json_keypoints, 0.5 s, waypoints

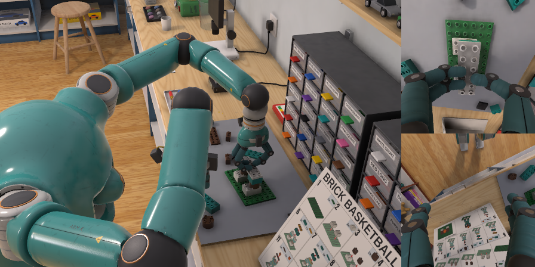R 365 -103 277, 0 1 -100, 9 100 1, 126, tips 0 -75 146, 12 74 147, -12 74 147. L 490 280 79, 1 -1 -100, 91 41 0, 6, tips 0 13 126, 12 -11 127, -12 -11 127. Base. Camera 446 -827 955, -8 82 -57, 100 9 -1
{"right": {"points": [364.7, -103.8, 397.3, 358.2, -175.5, 276.7, 371.7, -30.0, 278.0], "thumb": [0.0, -74.9, 145.6], "index": [11.5, 73.6, 146.7], "middle": [-11.5, 73.6, 146.7]}, "left": {"points": [488.9, 280.6, 199.0, 501.7, 285.3, 79.1, 477.8, 274.5, 79.0], "thumb": [0.0, 12.5, 126.4], "index": [11.5, -10.7, 126.9], "middle": [-11.5, -11.0, 127.3]}, "base": [0.0, 0.0, 0.000]}

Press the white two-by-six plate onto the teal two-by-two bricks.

{"right": {"points": [366.3, -102.9, 397.1, 359.6, -174.7, 276.5, 373.1, -29.3, 277.7]}, "left": {"points": [490.7, 280.4, 202.2, 508.9, 288.7, 82.0, 471.0, 271.6, 82.3], "thumb": [0.0, 19.1, 133.4], "index": [11.5, -20.3, 135.1], "middle": [-11.5, -19.8, 134.5]}, "base": [0.1, 0.0, 0.000]}
